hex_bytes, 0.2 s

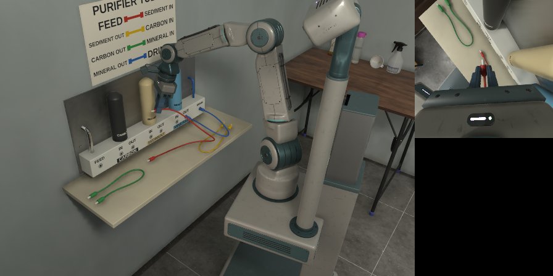R -179 699 1252, -27 96 -10, -36 0 93, 13. Base. Camera 928, 1 55 83, 100 -1 0

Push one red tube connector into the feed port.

9097F074274E809A45FFF800800800
